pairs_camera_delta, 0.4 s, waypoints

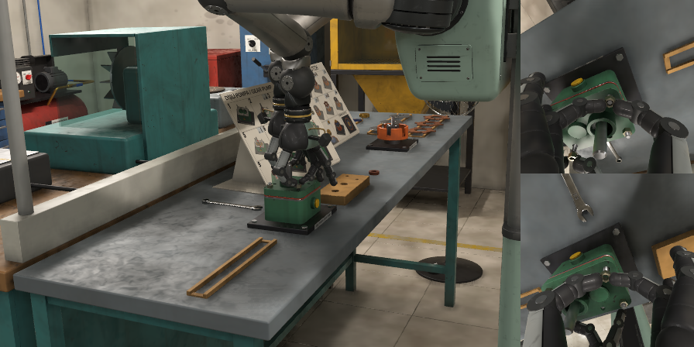R 64 -11 1647, 3 97 25, 72 -20 67, 7, tips 0 -15 129, 23 83 142, 0 10 130, -23 83 143. L 87 26 1533, 3 97 26, -81 17 -56, 7, tips 0 16 129, 23 -82 143, 0 -9 131, -23 -82 143. Base. Camera 511, -4 -97 -25

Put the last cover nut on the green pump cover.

R: position x=+1 y=+7 z=+2 rotation rx=+0.0 ry=+0.0 rz=+0.1 grip=-7 thumb thumb_x=+0 thumb_y=+3 thumb_z=-1 index index_x=+0 index_y=-1 index_z=+1 middle middle_x=+0 middle_y=-6 middle_z=-4 ring ring_x=+0 ring_y=+1 ring_z=+0 | L: position x=+1 y=+0 z=+2 rotation rx=+0.1 ry=+0.1 rz=-0.1 grip=-7 thumb thumb_x=+0 thumb_y=-4 thumb_z=-2 index index_x=+0 index_y=+0 index_z=+0 middle middle_x=+0 middle_y=+4 middle_z=-2 ring ring_x=+0 ring_y=+0 ring_z=+0 | base forward=+0 left=+0 turn_left=+0.0
